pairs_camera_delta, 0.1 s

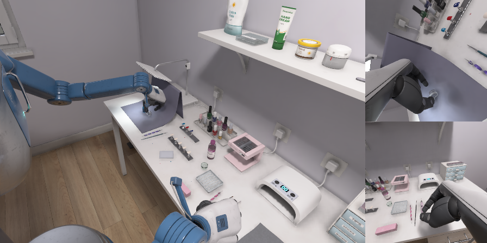R 87 274 681, -12 28 95, 99 -7 15, 0, tips 21 54 177, 23 78 178, 9 62 106, -14 57 94, -30 56 85. L -191 -75 1322, -39 50 77, -84 15 -52, 22, tips 21 -36 177, 22 -97 178, 9 -62 106, -14 -57 94, -30 -56 85. Camera 779, 3 -81 -59

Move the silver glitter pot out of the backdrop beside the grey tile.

R: position x=+0 y=+0 z=+0 thumb thumb_x=+0 thumb_y=+0 thumb_z=+0 index index_x=+0 index_y=+0 index_z=+0 ring ring_x=+0 ring_y=+0 ring_z=+0 little little_x=+0 little_y=+0 little_z=+1 | L: position x=+0 y=+1 z=+3 grip=+1 thumb thumb_x=+0 thumb_y=+0 thumb_z=+0 index index_x=-1 index_y=+0 index_z=+0 middle middle_x=+0 middle_y=+0 middle_z=-1 ring ring_x=+0 ring_y=+0 ring_z=+0 little little_x=+0 little_y=+0 little_z=+0
